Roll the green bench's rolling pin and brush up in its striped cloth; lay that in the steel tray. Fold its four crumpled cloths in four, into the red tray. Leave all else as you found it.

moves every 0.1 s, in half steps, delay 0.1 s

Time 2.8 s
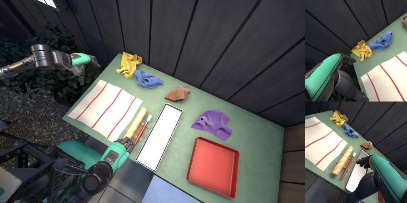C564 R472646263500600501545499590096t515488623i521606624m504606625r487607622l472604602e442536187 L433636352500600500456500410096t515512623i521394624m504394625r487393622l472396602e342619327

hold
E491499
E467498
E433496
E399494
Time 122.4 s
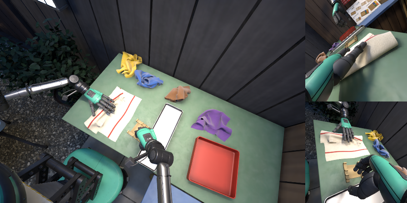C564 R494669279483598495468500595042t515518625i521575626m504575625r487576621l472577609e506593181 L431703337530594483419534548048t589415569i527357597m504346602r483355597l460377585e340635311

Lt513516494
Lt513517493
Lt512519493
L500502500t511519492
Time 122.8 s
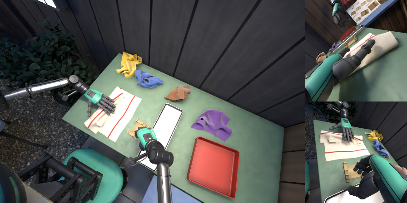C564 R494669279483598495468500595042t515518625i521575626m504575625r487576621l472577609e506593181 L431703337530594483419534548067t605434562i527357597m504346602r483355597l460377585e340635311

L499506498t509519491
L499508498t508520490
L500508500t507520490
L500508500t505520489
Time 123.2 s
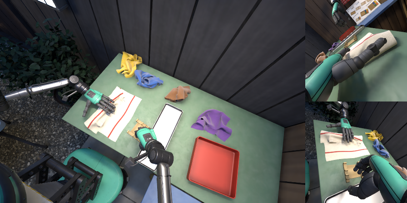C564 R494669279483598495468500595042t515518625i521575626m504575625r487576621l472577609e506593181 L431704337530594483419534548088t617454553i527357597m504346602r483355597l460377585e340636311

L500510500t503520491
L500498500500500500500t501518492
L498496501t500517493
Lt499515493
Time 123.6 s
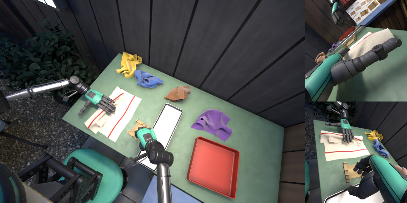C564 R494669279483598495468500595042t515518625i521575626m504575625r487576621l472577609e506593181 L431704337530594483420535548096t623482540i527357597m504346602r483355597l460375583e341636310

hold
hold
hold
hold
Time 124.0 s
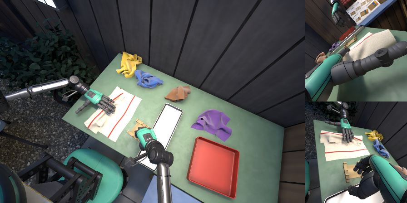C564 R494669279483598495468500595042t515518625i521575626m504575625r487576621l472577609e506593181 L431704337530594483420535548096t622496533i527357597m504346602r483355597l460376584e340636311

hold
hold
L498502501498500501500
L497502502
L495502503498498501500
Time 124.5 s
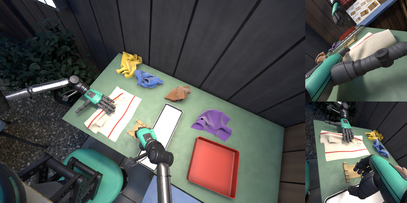C564 R494669279483598495468500595042t515518625i521575626m504575625r487576621l472577609e506593181 L431704337530594483420535548096t622497533i527357597m504346602r483355597l460376584e341636311

L491502504501496502500
L489502505501496502500
L488502508498496501500
L488502508498496501500
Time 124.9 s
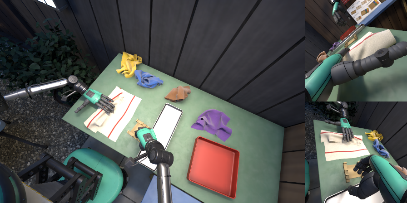C564 R494669279483598495468500595042t515518625i521575626m504575625r487576621l472577609e506593181 L429704338531594484419535547096t622497533i527357597m504346602r483355597l460375583e339636311

L487502506498494501500
L487502506
L487502506499496503500
L487502506499496503500
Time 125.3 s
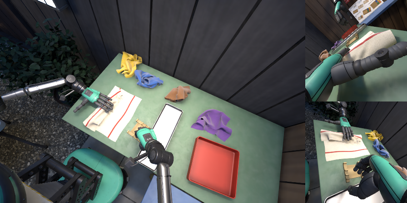C564 R494669279483598495468500595042t515518625i521575626m504575625r487576621l472577609e506593181 L427704340531594484418535544096t622497533i527357597m504346602r483355597l461375582e337636310

L486504507498494501500
L487504509498494501500
L483504511499494503500
L480504514499494503500
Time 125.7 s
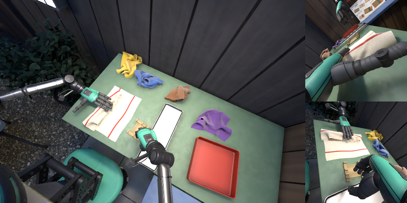C564 R494669279483598495469499595042t515518625i521575626m504575625r487576621l472577609e506593181 L426703340532594485416535542096t622497533i527357597m504346602r483355597l461375582e335636310

L480504516
L476504519498494501500
L475504520499492503500
L473508521
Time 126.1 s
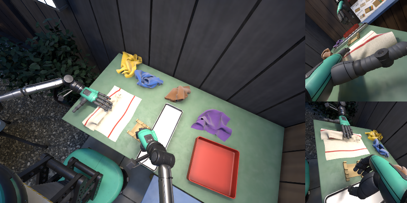C564 R495669278483598495469499595042t515518625i521575626m504575625r487576621l472577609e506593181 L426703340532594486416535541096t622497533i527357597m504346602r483355597l460376584e333636310

L473508521499494503500
hold
hold
hold
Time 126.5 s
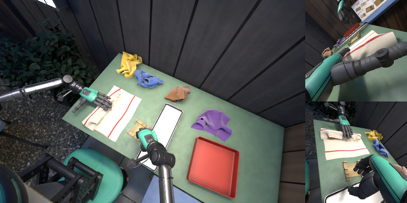C564 R495669278483598495469499595042t515518625i521575626m504575625r487576621l472577609e506593181 L425703340532594486415535540096t622497533i527357597m504346602r483355597l460376583e332636310

hold
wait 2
L476510521
L481510518
L487510513
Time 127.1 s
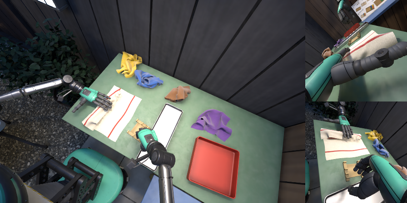C564 R495669279483598495468499595042t515518625i521575626m504575625r487576621l472577609e506593181 L425703340532594486415535540096t622497533i527357597m504346602r483355597l460376583e332636310

L492510510
L497510507
L501510502
L506510498
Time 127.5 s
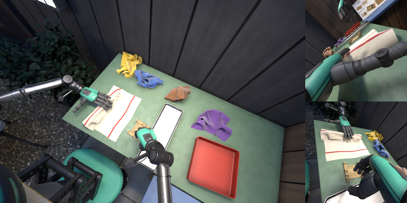C564 R494669279483598495468499595042t515518625i521575626m504575625r487576621l472577609e506593182 L426703341532594487415535538096t622497533i527357597m504346602r483355597l461375583e333637310

L511508495
L513506494
L512506492
L512504492
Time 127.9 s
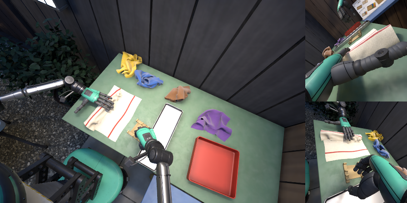C564 R494669280483598495468500595042t515518625i521575626m504575625r487576621l472577609e506593182 L428704340532594487414535538096t622497533i527357597m504346602r483355597l461374582e334637309

L510504493
L511504495
L511506495
L509504496
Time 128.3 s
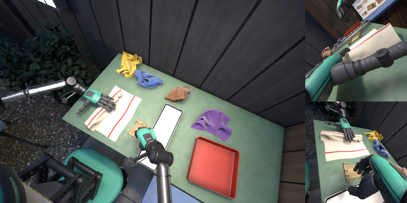C564 R494669279483598495468500595042t515518625i521575626m504575625r487576621l472577609e506593181 L430704339532594487414535538096t622497533i527357597m504346602r483355597l460375583e336637309

L505504497
hold
hold
hold
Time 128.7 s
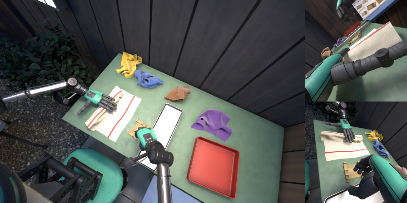C564 R494669279483598495468500595042t515518625i521575626m504575625r487576621l472577609e506593181 L432704338532594487414535538096t622497533i527357597m504346602r483355597l460375583e337638309

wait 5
L500504500
L503504498
L507504496498500501500
L508506494
L513506494
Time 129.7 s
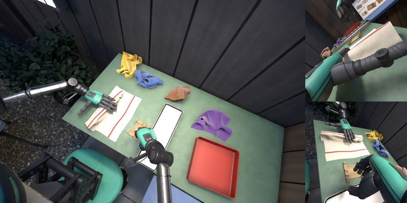C564 R494669279483598495468500595042t515518625i521575626m504575625r487576621l472577609e506593181 L433705338532594487414535538096t622497533i527357597m504346602r483355597l460375583e337638309

L514504493498500501500
L514504493497500499500
L515504494
L517504493
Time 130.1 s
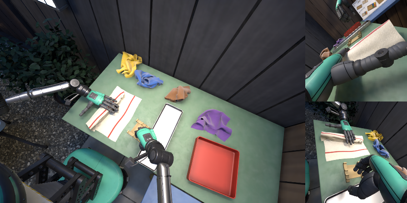C564 R494669279483598495468500595042t515518625i521575626m504575625r487576621l472577609e506593181 L435705336533593486415536538096t622497533i527357597m504346602r483355597l461376583e340638308

L517504493500498500500
L516504492499498498500
L516504492
L514504493
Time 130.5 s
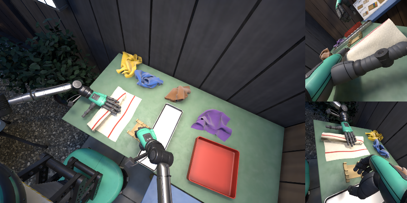C564 R494669279483598495468500595042t515518625i521575626m504575625r487576621l472577609e506593181 L439706335534593486415537538096t622497533i527357597m504346602r483355597l461376584e342639308

L515504494
L517504493497500499500
L516504492
L494500502501500502500
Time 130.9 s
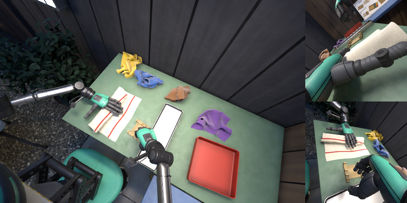C564 R494669279483598495468500595042t515518625i521575626m504575625r487576621l472577609e506593181 L442706333535593485415537537096t622497533i527357597m504346602r483355597l461376584e345639307

L487500506501500502500
hold
hold
hold
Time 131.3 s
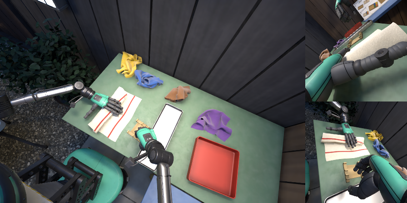C564 R494669279483598495468500595042t515518625i521575626m504575625r487576621l472577609e506593181 L442706334534593486415537538096t622497533i527357597m504346602r483355597l460376584e344640307

L500500500
hold
hold
hold
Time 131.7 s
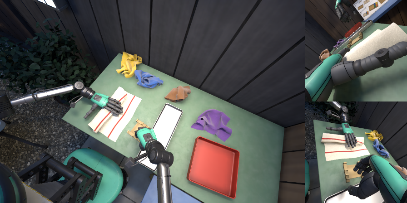C564 R494669279483598495468500595042t515518625i521575626m504575625r487576621l472577609e506593181 L442706334534593486415537538096t622497533i527357597m504346602r483355597l460376584e344640307

L498500501
L497498502501500502500
L493496504501500504500
L491494504501500504500
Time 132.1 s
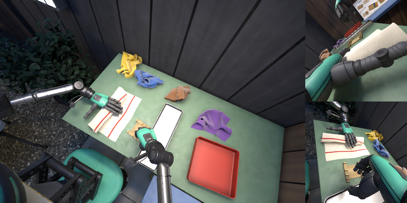C564 R494669279483598495468500595042t515518625i521575626m504575625r487576621l472577609e506593181 L441706334534593486415536538096t622497533i527357597m504346602r483355597l460377584e344639307

L489494505502498506500
L489494505502498506500
L488494508502500506500
L487494506502500506500
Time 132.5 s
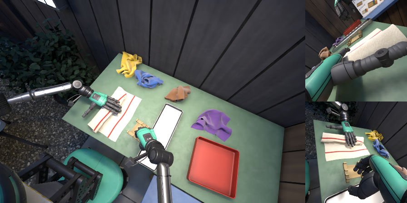C564 R494669279483598495468500595042t515518625i521575626m504575625r487576621l472577609e506593181 L439705335530595488413532537096t622497533i527357597m504346602r483355597l460377585e341638308

L486496507503500505500
L486496507503498505500
L486498507502498506500
L486498507502500506500
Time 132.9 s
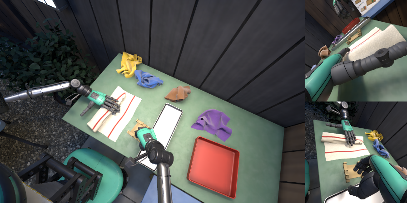C564 R494669279483598495468500595042t515518625i521575626m504575625r487576621l472577609e506593181 L436704337526596490412528538096t622497533i527357597m504346602r483355597l460377584e339637310

L484500508503500508500
L483502507503500508500
L483500507502498506500
L483500507500498507500
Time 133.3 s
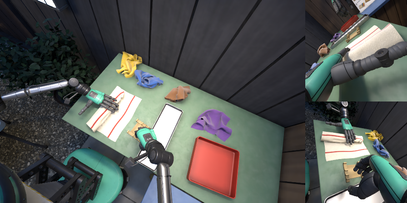C564 R494669279483598495468500595042t515518625i521575626m504575625r487576621l472577609e506593181 L433703339522597492411524538096t622497533i527357597m504346602r483355597l460375583e337636311

L483500507501498509500
L483502507501500509500
L484502508501500509500
L484500508501498509500
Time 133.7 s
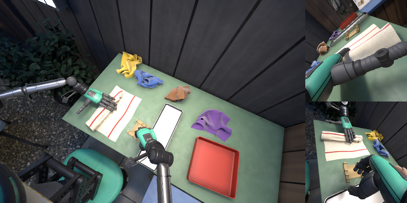C564 R494669279483598495468500595042t515518625i521575626m504575625r487576621l472577609e506593181 L430702340518598494409519538096t622497533i527357597m504346602r483355597l460374581e334634312

L483500507501498509500
L483500507501498509500
L483502507501498509500
L483502507501500509500
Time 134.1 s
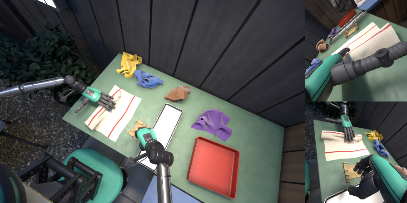C564 R494669279483598495468500595042t515518625i521575626m504575625r487576621l472577609e506593181 L426701342514599496408514537096t622497533i527357597m504346602r483355597l460374580e332633313

L485500506501500509500
L486502507501498509500
L489502505500498507500
L492504503
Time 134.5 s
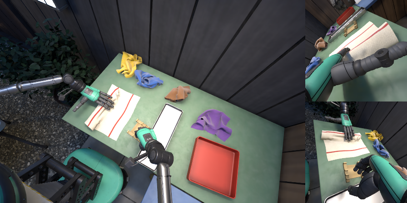C564 R494669279483598495468500595042t515518625i521575626m504575625r487576621l472577609e506593181 L424701343510599498408510537096t622497533i527357597m504346602r483354597l460374580e331631314

hold
hold
hold
L496504501
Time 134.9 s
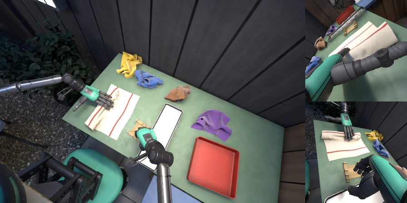C564 R494669279483598495468500595042t515518625i521575626m504575625r487576621l472577609e506593181 L423701343510600498408510537096t622497533i527357597m504346602r483354597l460374581e330631314

L496502501499500506500
L494502502
L494502502502500506500
L492500503502498506500
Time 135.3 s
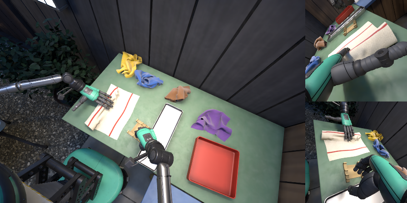C564 R494669279483598495468500595042t515518625i521575626m504575625r487576621l472577609e506593181 L423700344508600498408509537096t622497533i527357597m504346602r483355597l460374581e330631314

L491500504501498509500
L491500504501500509500
L491500504501500509500
L491500504501500509500
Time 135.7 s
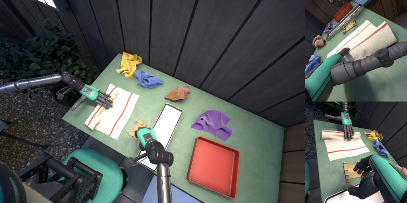C564 R494669279483598495468500595042t515518625i521575626m504575625r487576621l472577609e506593181 L421699344504600500407504537096t622497533i527357597m504346602r483355597l460374581e330629315

L488500503501500509500
L488500503503500508500
L489502505503498508500
L491502504501498509500
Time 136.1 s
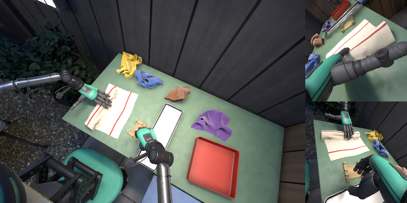C564 R494669279483598495468500595042t515518625i521575626m504575625r487576621l472577609e506593181 L419698345501600503407500537096t622497533i527356596m504346602r483355597l460374581e329628316

L491500504501500509500
L492502503
L494504502501500504500
L494504502
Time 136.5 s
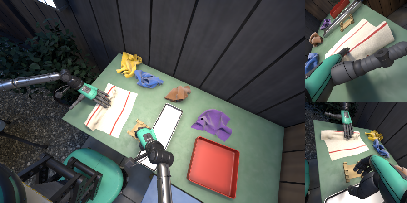C564 R494669279483598495468500595042t515518625i521575626m504575625r487576621l472577609e506593181 L418698346498600504407496537096t622497533i527356596m504346602r483355597l460374581e329627316

hold
hold
hold
hold
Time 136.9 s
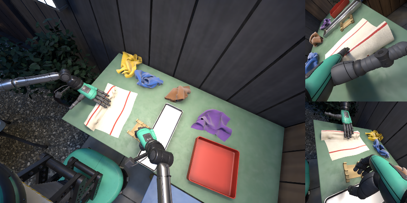C564 R494669279483598495468500595042t515518625i521575626m504575625r487576621l472577609e506593181 L418697346497600504407496537096t622497533i527356596m504346602r483355597l460374581e328627316

hold
hold
hold
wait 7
R490500514500504500500t500495500i500505500m500506500r500505500l500505500
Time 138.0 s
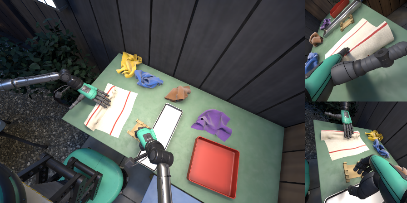C564 R494669279483598495468500595042t515518625i521575626m504575625r487576621l472577609e506593181 L418697346497600504407496537096t622497533i527356596m504346602r483355597l460374581e328627316

R481500530500510500500t500489500i500511500m500511500r500511500l500511500
R470502549500518500500t500485500i500515500m500515500r500515500l500515498
R461504563500524500500t500483500i500517500m500517500r500517500l500515496
R450508575499528498500t501484500i500514500m500517500r500514500l500513495
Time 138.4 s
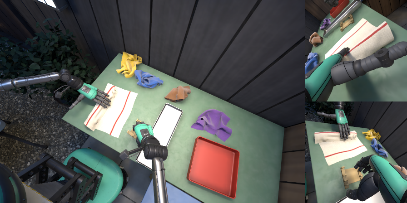C564 R489669287482598496477500597068t515506625i521589626m504588625r487589622l472591608e507595185 L418697346497600504407496537096t622497533i527356596m504346602r483355597l460374582e328627316

R445510583501530497500t501485498i500514498m500515500r500512500l500511495
R445512583501534497500t500491498
R447514579502534499500r500506500
R447516575502534499500r500504500
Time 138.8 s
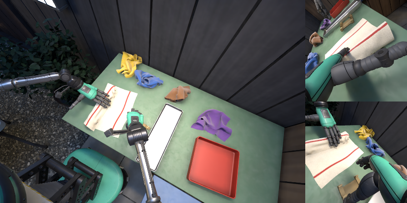C564 R478671303482598499499501600096t515489623i521605624m504606625r487604622l472604602e508603197 L418698346497600504407496537096t622497533i527356596m504346602r483355597l460374582e328627316

R449518571502532499500
R448522569501528497500
R450528568501522497500e473544578
R448532566502520499500e468542577
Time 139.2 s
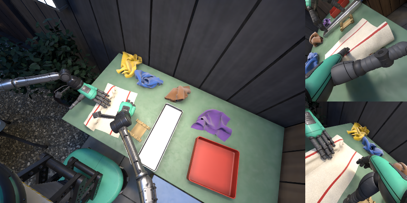C564 R469675316483598503518500598096t515488623i521606624m504606625r487607622l472604602e505614213 L418697346497600504407496537096t622497533i527356596m504346602r483355597l460374582e328627316

R452536564502520499500
R455538555500520500500
R460538544499520498500
R465536531499516498500
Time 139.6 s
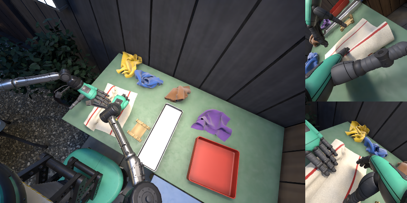C564 R458683331483598506533500594096t515488623i521606624m504606625r487607622l472604602e498622227 L418698346497600504407496537096t622497533i527356596m504346602r483355597l460374582e328627317

R470534520502510499500
R477532513
R481528511
R486526507
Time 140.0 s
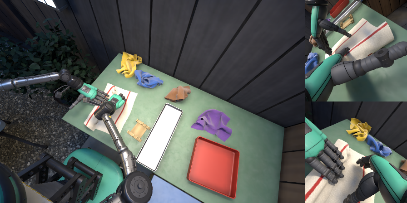C564 R453689335484598507539500592096t515488623i521606624m504606625r487607622l472604602e492628234 L418698346497600504407496537096t622497533i527356596m504346602r483355597l460374582e328627317

R488522503
R494516502
R498510501
hold
